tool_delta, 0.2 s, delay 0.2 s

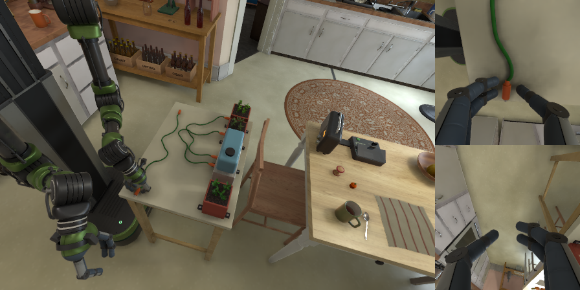R -242 685 107, 30 92 -26, 12 23 96, 29, tips 0 -23 146, 12 22 147, -12 22 147. L -247 855 412, -7 100 -1, 94 7 -32, 29, tips 0 23 146, 12 -22 147, -12 -23 147. Base. Camera 877, 9 77 63, 99 -12 0

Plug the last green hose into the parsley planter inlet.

R500500500t500500500i500500500m500500500 L501500505500500500493t500496499i500504499m500504499 B500500500
